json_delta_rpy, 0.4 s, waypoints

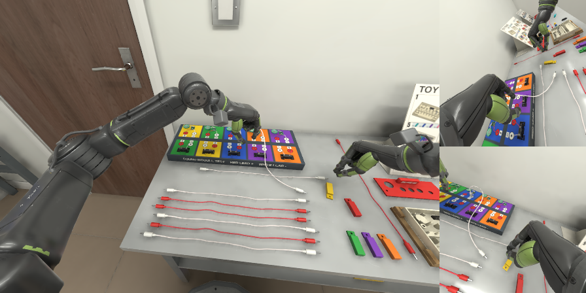R 436 -297 104, 1 38 -93, 100 -3 0, 0, tips 15 37 123, 19 48 125, 6 44 68, -10 41 61, -22 40 55. L 507 -41 144, 8 -22 -97, -44 87 -24, 11, tips 15 -28 124, 15 -66 126, 7 -43 74, -10 -41 66, -22 -39 59. Base. Head 6 42. Camera 104 7 466, 74 8 -67, 10 -100 0

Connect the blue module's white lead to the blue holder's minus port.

{"right": {"position": {"x": -18.3, "y": 37.5, "z": -20.0}, "rotation": {"roll": 0.6, "pitch": 0.1, "yaw": 0.0}, "thumb": {"thumb_x": 0.0, "thumb_y": 3.7, "thumb_z": -1.1}, "index": {"index_x": -0.3, "index_y": 2.7, "index_z": -0.1}, "middle": {"middle_x": 0.0, "middle_y": 0.0, "middle_z": 0.4}, "ring": {"ring_x": -0.2, "ring_y": 0.2, "ring_z": -0.1}, "little": {"little_x": 0.3, "little_y": 0.0, "little_z": -0.1}}, "left": {"position": {"x": -43.0, "y": -71.3, "z": -19.1}, "rotation": {"roll": -6.7, "pitch": 20.5, "yaw": 17.4}, "grip": 0.11, "thumb": {"thumb_x": -0.4, "thumb_y": -0.8, "thumb_z": 0.0}, "index": {"index_x": 0.6, "index_y": -1.2, "index_z": -0.5}, "middle": {"middle_x": 0.0, "middle_y": 0.1, "middle_z": 0.0}, "ring": {"ring_x": 0.0, "ring_y": 0.1, "ring_z": 0.2}, "little": {"little_x": 1.0, "little_y": 0.9, "little_z": 1.0}}, "base": {"forward": 0.0, "left": -0.1, "turn_left": 0.0}}
